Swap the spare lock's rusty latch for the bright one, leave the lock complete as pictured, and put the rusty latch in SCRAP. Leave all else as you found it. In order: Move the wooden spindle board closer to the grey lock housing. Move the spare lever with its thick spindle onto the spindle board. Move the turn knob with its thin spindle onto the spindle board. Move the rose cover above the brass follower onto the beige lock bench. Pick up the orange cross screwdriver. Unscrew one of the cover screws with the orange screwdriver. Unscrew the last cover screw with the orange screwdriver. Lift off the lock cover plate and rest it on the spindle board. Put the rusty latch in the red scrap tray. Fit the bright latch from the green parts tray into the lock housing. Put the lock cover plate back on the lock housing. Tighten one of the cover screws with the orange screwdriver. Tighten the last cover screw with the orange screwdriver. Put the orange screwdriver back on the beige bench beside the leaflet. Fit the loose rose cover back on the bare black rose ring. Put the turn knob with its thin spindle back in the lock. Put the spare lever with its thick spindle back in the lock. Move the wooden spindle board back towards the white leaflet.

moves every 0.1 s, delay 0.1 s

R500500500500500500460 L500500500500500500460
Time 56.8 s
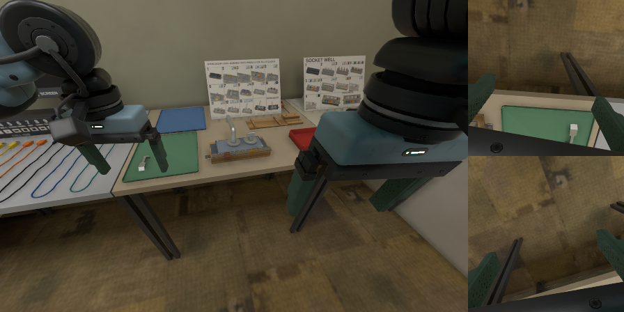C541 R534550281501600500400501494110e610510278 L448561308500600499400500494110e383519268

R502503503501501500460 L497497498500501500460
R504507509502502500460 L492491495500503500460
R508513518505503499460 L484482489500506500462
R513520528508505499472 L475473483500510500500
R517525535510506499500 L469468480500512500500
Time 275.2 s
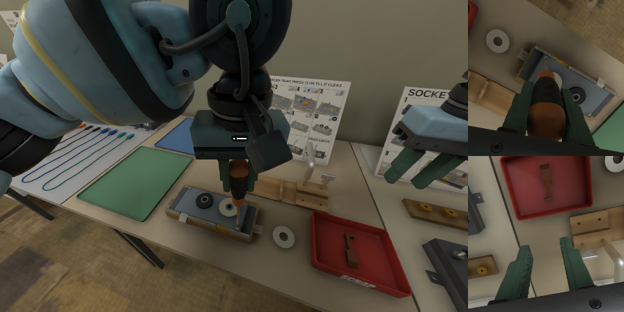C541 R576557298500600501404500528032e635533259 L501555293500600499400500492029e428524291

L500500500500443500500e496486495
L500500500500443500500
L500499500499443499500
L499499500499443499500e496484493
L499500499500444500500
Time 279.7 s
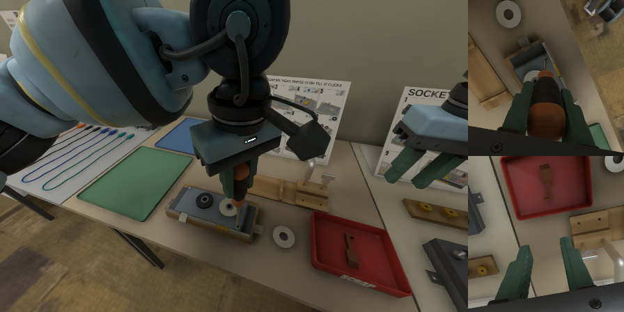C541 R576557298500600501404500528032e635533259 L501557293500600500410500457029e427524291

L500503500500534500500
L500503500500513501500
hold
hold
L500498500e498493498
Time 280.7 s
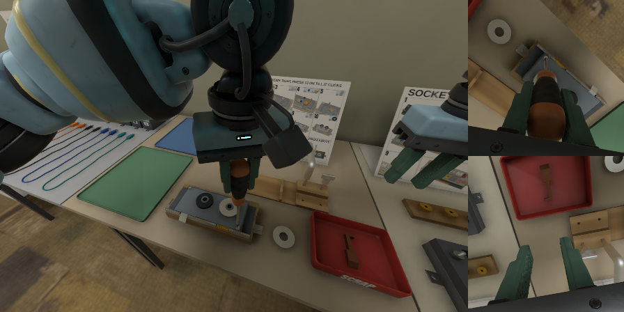C541 R576557298500600501404500528032e635533259 L501555293500600500404500472029e427522290

L500499500500443499500
L499499499500443499500e496485494
L499499499500443500500
L500500499499443500500e496484493
L500500500499443499500
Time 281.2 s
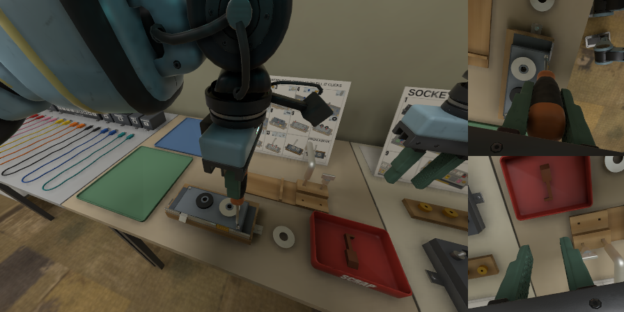C541 R576557298500600501404500528032e635533259 L501555293500600500478500402029e425515287

L500500500500443500500
L500500499500444500500e500482491
L501499499500443500500
L501499499500443499500
L501499500500443499500e501481489
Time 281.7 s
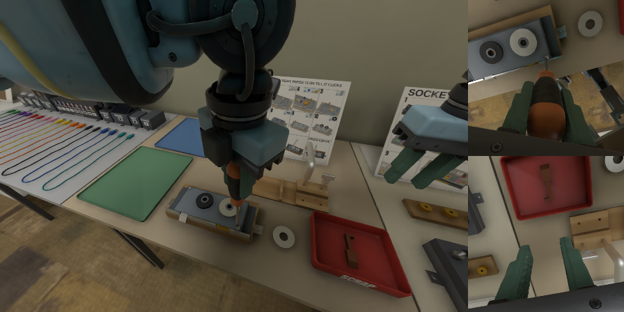C541 R576557298500600500404500528032e635533259 L501555292500600500575500434029e425506283

L500500500499443500500
L500499500499443500500
L501500500500443500500
L501499500500443500500e505479485
L501500500500444499500
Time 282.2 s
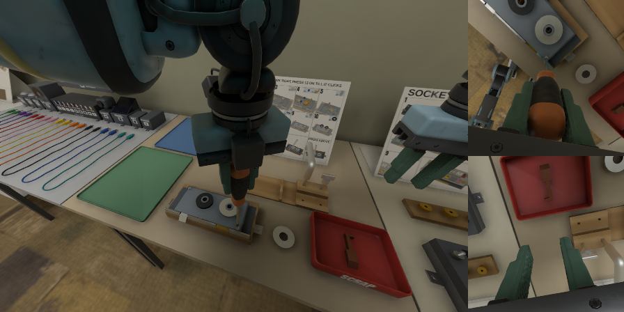C541 R576557298500600501404500528032e635533259 L501555292500600500594500535029e426496277

L501499500500443499500
L500500500499443500500
L500500501499447500500
L500502501500467500500e503495495
L500504500
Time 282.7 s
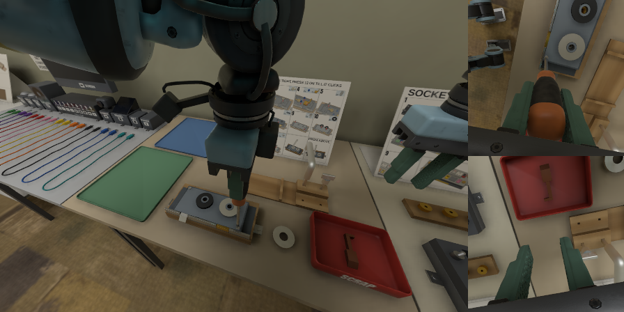C541 R576557298500600500404500528032e635533259 L501556292500600500517501599029e430486269

L500505500e497507507
L500504500500504500500e496510509
L500503500500523500500
L500502500500545500500
L499502500500555500500
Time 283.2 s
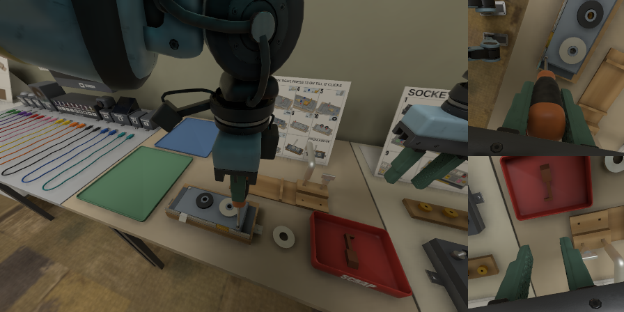C541 R576557298500600501404500528032e635533259 L501557292500600500521500598029e428490273

L499502500500557500500
L499502500500558500500
L499503500500558500500
L499503500500558500500e497517511
L499503500500558500500
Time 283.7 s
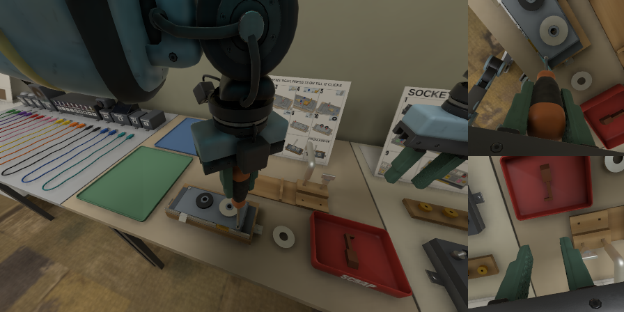C541 R576557298500600501404500528032e635533259 L501557292500600500595500531029e425501280

L499503500500558500500
L499503500500558501500
L499503500500558501500
L499503501500558501500
L499503501500558500500e501516507
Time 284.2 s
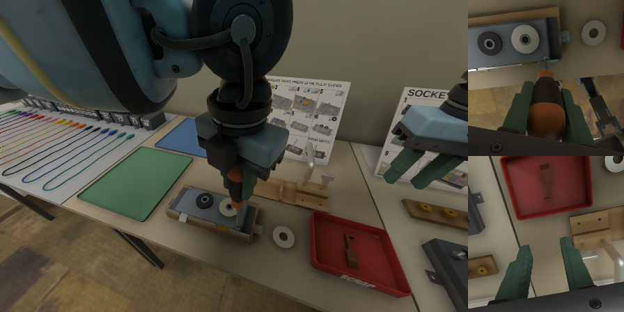C541 R576557298500600501404500528032e635533259 L501557292500600500572500431029e424510285

L499503501500558500500
L500503501500557501500
L500503501501558501500
L500503501501558501500
L500503501500558500500
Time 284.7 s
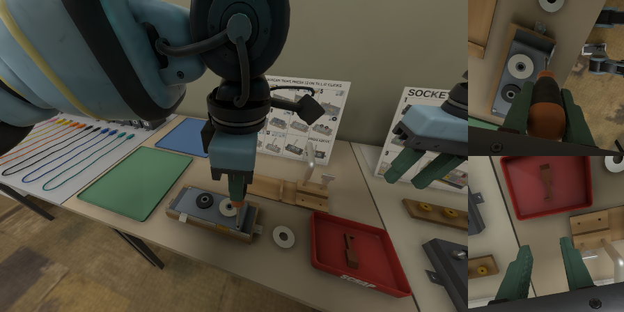C541 R576557298500600501404500528032e635533259 L501557293500600500474500403029e425519289

L500503501500558501500e503512504
L500503500500558501500
L501503500501558500500
L501503500500554500500
L500503500500534500500
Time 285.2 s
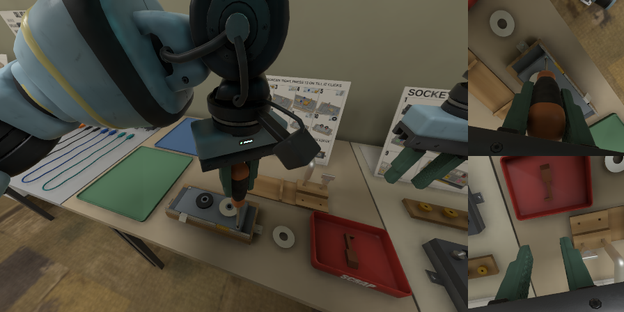C541 R576557298500600501404500528032e635533259 L501557293500600500403500476029e427525291

L500503500500513500500
hold
hold
L500499500e498493498
L500495500500497500500e499488497
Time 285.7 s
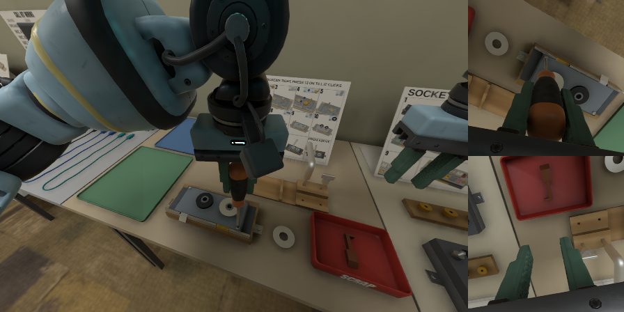C541 R576557298500600501404500528032e635533259 L501557293500600500400500506029e428527292

L500494500500477500500e497486496
L500497500500455500500
L499499500499445500500
L499499500499444500500
L499499500500443499500e496484494
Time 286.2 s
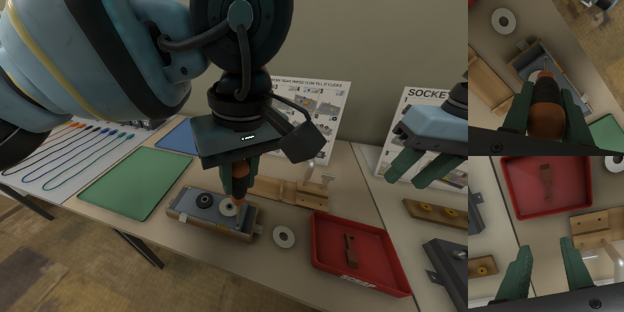C541 R576557298500600501404500528032e635533259 L501556293500600500412500453029e427521290

L499500499500443500500
L499499499500443500500
L500500499500443499500
L500500500500444499500e497483492
L500500499499444500500
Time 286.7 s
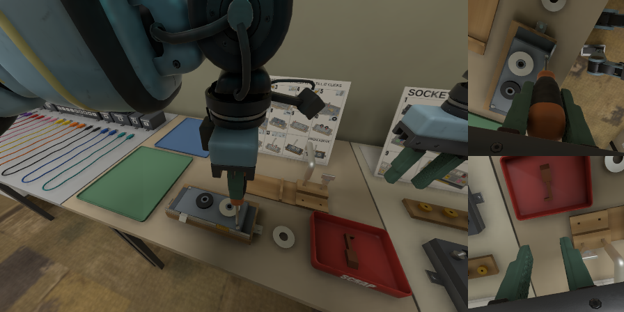C541 R576557298500600501404500528032e635533259 L501556293500600500499500400029e425513287

L500499499499443500500
L501499499500443500500
L501499500500443500500e501481490
L501500500500443500500
L501500499500443499500
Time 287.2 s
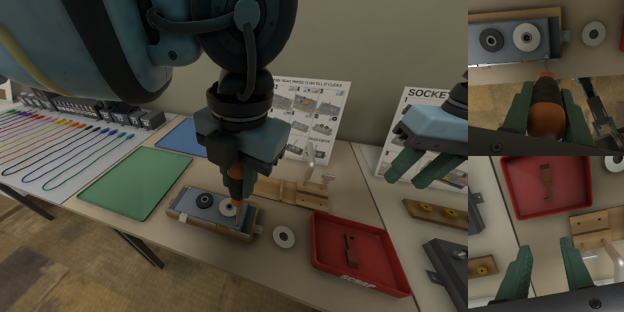C541 R576557298500600501404500528032e635533259 L501556292500600500587500451029e425504282

L501500499500443499500e502481487
L500499500499443500500
L501499500499443500500
L501499501500443500500
L500499501500444500500e507479484
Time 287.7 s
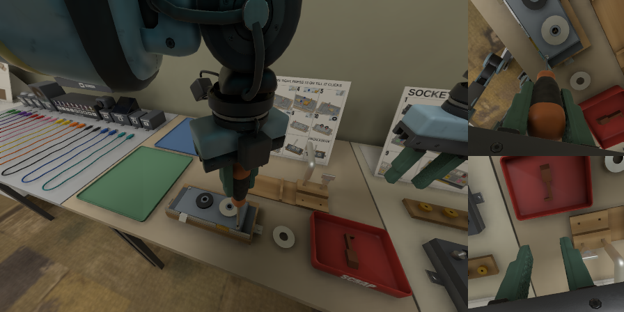C541 R576557298500600501404500528032e635533259 L501555292500600500584500554029e426494275

L500500501500444499500
L501500501500447499500
L500502500500467500500e503497497
L500504500500488500500
L500506500e497509508
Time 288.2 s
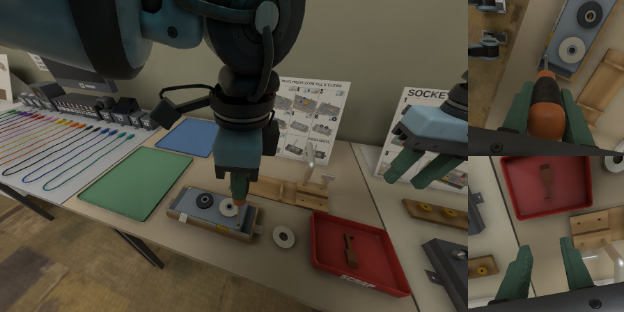C541 R576557298500600501404500528032e635533259 L502556293500600500508500600029e430486269

L500504501500504500500e497510509
L500503500500524500500
L500502500500545500500
L499502499500556500500
L499502500500558500500
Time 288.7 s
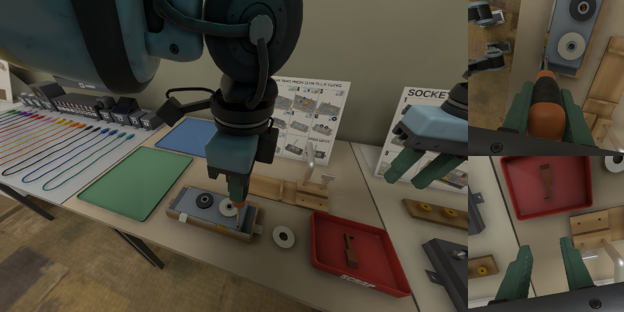C541 R576557298500600501404500528032e635533259 L501557292500600500540500592029e427492274

L499502500500558500500
L499503500500558500500
L499503500500558500500e497518511
L499503500500558500500
L499503500500558501500
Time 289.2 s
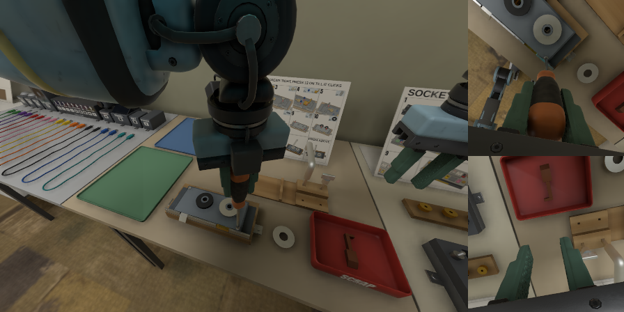C541 R576557298500600501404500528032e635533259 L501557292500600500600500509029e425502281

L499503500500558501500
L499503501500558501500
L499503501500558500500
L499503501500558500500e500516507
L499503501500558501500
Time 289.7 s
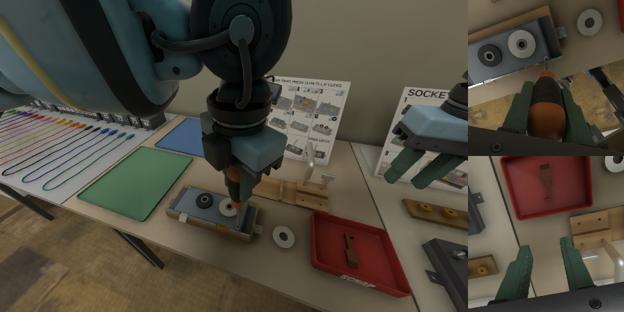C541 R576557298500600501404500528032e635533259 L501557292500600500556500417029e424512286

L500503501500558501500
L500503501500558501500
L500503501500558501500
L500503501500558500500e503514505
L500503501500558500500
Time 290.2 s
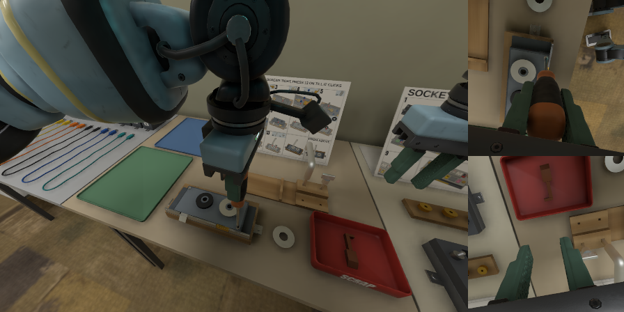C541 R576557298500600501404500528032e635533259 L501557293500600500454500411029e426520289

L500503501500558500500
L501503500500558501500
L501503500501554501500
L500503500500535500500
hold
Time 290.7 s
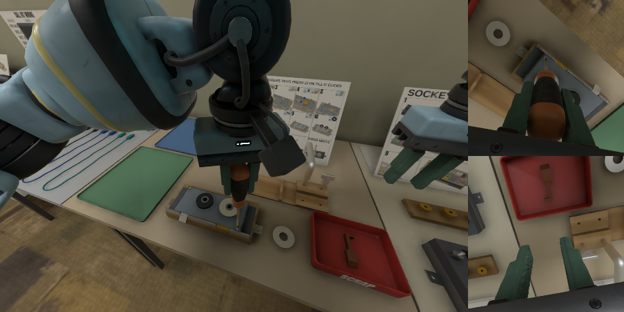C541 R576557298500600501404500528032e635533259 L501557293500600500400500495029e428527292

L500503500500503500500
L500503500
hold
hold
L500499500e497493498
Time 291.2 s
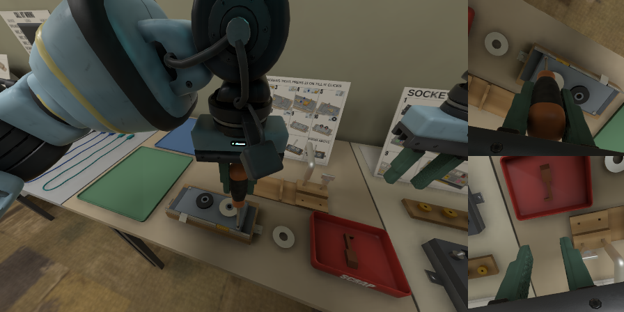C541 R576557298500600501404500528032e635533259 L501557293500600500400500507029e428528292

L500495500500496500500e496486496
L500494500500476500500
L499496500499455500500
L499499500499445500500
L499500500500444500500e495486495
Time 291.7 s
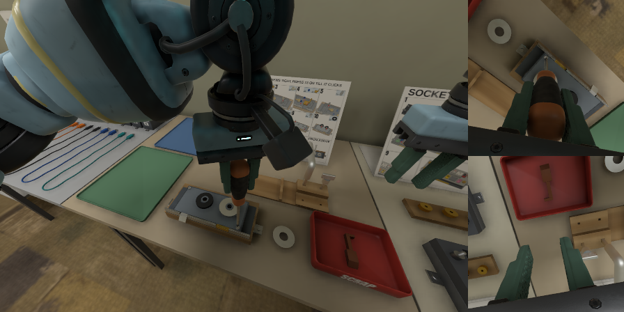C541 R576557298500600501404500528032e635533259 L501555293500600500404500472029e427522290

L500500500500444500500
L499499499500443499500
L499499500500443499500e495484493
L500499499500443500500
L500500499499443500500
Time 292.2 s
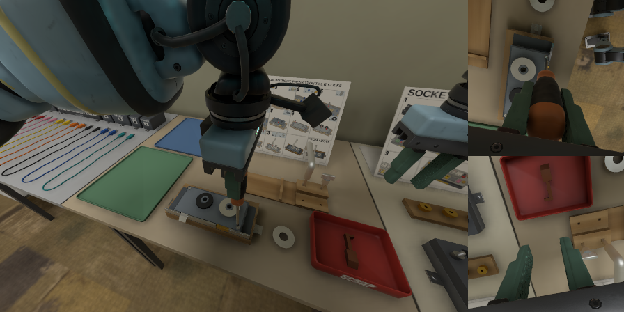C541 R576557298500600500404500528032e635533259 L501556293500600500478500402029e425515287

L500500499499443499500
L500500499500443500500e499482491
L500499499500443500500
L501499499500443500500
L501500500500444499500e501481489
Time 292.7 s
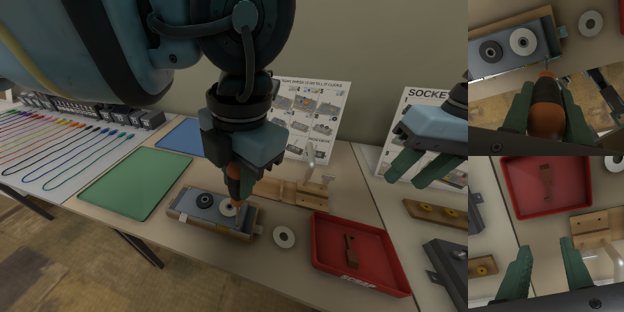C541 R576557298500600501404500528032e635533259 L501556292500600500575500434029e424506283

L501500500500444499500
L501499500499443500500
L501499500499443500500
L501499500500443500500e505480486
L501500500500443500500
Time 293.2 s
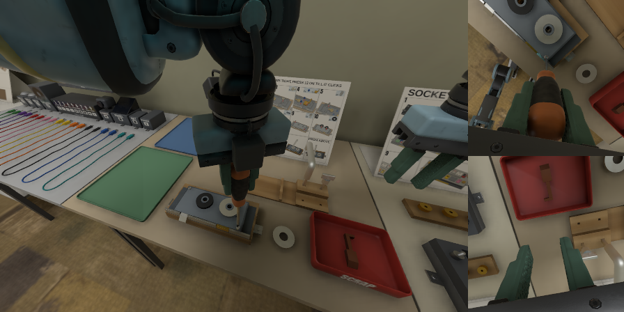C541 R576557298500600501404500528032e635533259 L501556292500600500594500534029e426496277

L501500500500443499500
L500500501500443499500e508480483
L500500501499448500500e507485486
L501501501499467500500e503496496
L500504500e498505504
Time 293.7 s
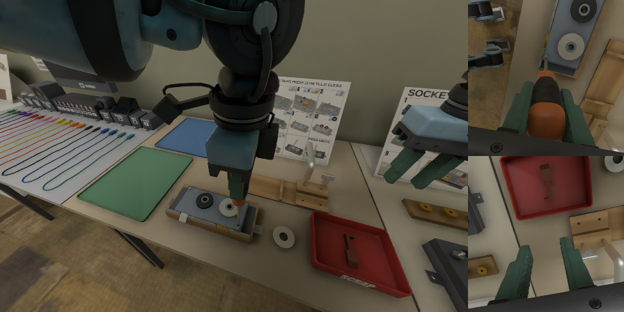C541 R576557298500600500404500528032e635533259 L502556292500600500517500599029e430486269

L500505500e497507507
L500505500500504500500e495511510
L500503499500524500500e490527522
L500503499500546500500e487542531
L499503500499557499500
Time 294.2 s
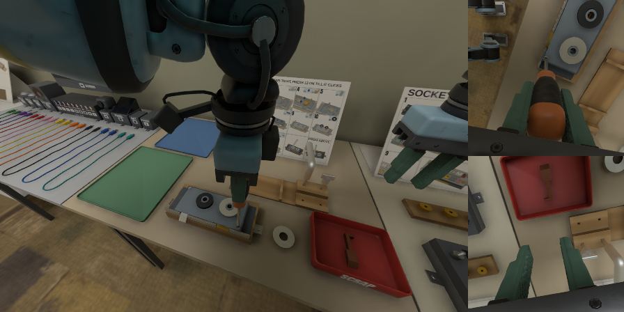C541 R576557298500600501404500528032e635533259 L502557292499600501521500598029e428493275

L498503500499559499500
L499503499500559500500
L499503499500559500500
L499503500500556500500
L499503500499553500500
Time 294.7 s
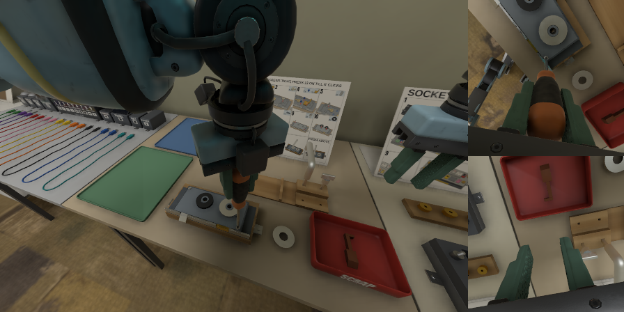C541 R576557298500600501404500528032e635533259 L501557292500600501596500527029e424507284

L499503500500554501500e501512506
L499503500500558501500
L499503501500559501500
L499503501500560501500
L499503501500560501500
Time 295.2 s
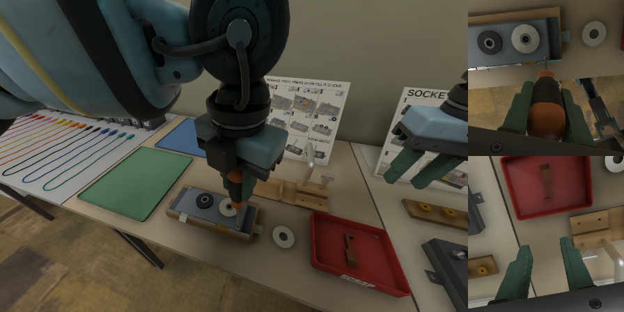C541 R576557298500600501404500528032e635533259 L501558293500600501573500432029e425515287

L499503501500559501500e502514505
L499503501500543501500
L500503500500520501500
hold
hold
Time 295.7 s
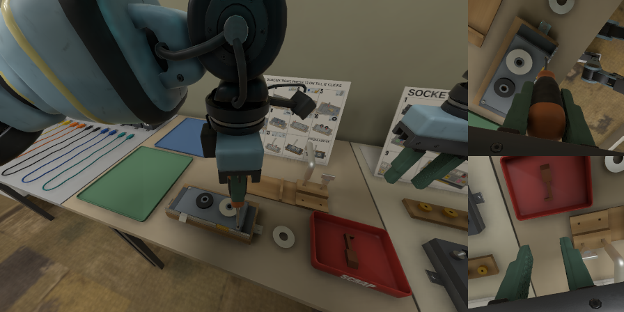C541 R576557298500600501404500528032e635533259 L501557293500600500502500400029e426520289

R493498501497503503516 L499501500500500500500e500497499
R485496501495507506500 L499499500500499500500e498492497
R478495502494511508500 L499494500e499486495
R474494502493513510500 L500490500500499501500e500486495
R472493502492513511500 L500489500e502489496
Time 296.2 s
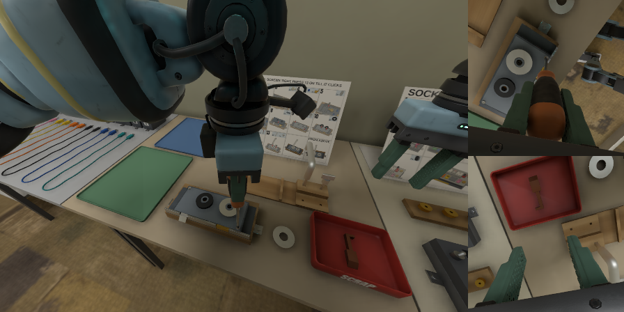C541 R570555299493600495407495537048e634532262 L501557293501600500503500400029e425517288

R473494502492513511500 L500493500
R473493503492513511500 L500494500
R473492503491513511500 L500493501501502499500
R472493503491513510500 L498494504504509499500
R472493503492513510500 L496494507509517499500
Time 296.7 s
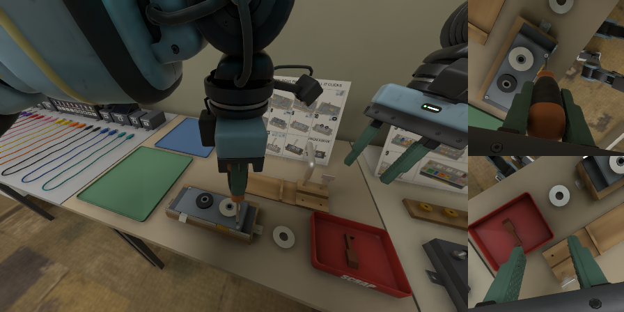C541 R555551300470594484422486560048e629532268 L501552293500600501502501400029e425514287

R472492503493513511500e497500504 L495493511514528497500
R473492503492513511500e497498503 L494490514518536495500
R473492504492513511500 L494489514519539492500
R473492504492513511500 L496489513518540489500
R473492504492513511500 L497489512516541487500
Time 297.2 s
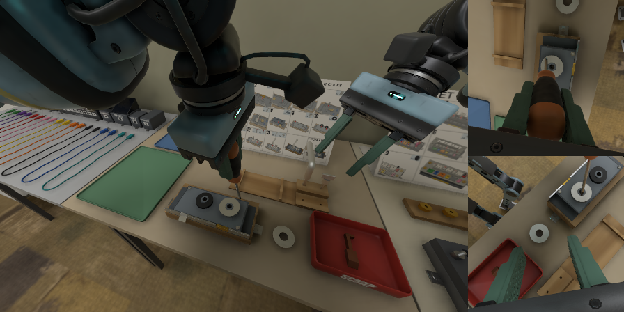C541 R540547301449583480442483580048e627532271 L498548299515596524452528417029e416516286

R473492504492513511500 L497489511513541485500e461533494
R473491505492513511500 L497488509510540483500
R473491505492513511500 L496488507508539482500
R473492505492513511500 L496491506506532484500
R474492505492513510500 L498493504503523488500
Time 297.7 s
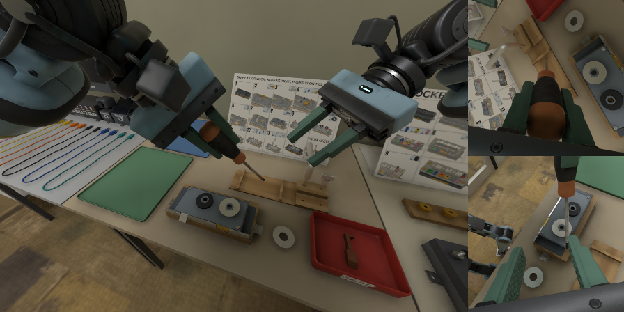C541 R525543304429568484467488594048e626534273 L497542304559579515424561477029e397536283

R473492505492513510500 L500496501501513494500
R472494505492512510500
R471499503494510509500
R470505502496507506500e492498508
R472509501498504503500
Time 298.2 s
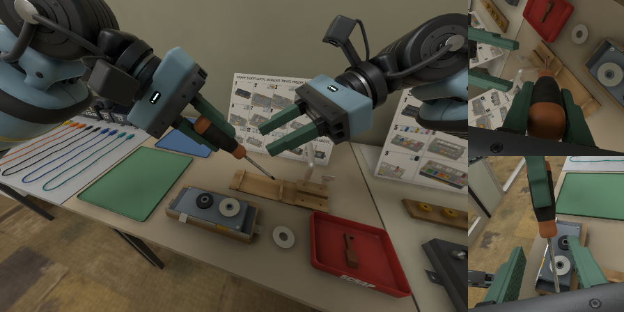C541 R511540306416554492488498599048e623535276 L496540305570571503429570495029e396543283

R476511499 L499500500500500499500
R481511499
R485509499 L500500500
R491505499
R498502500500500500460
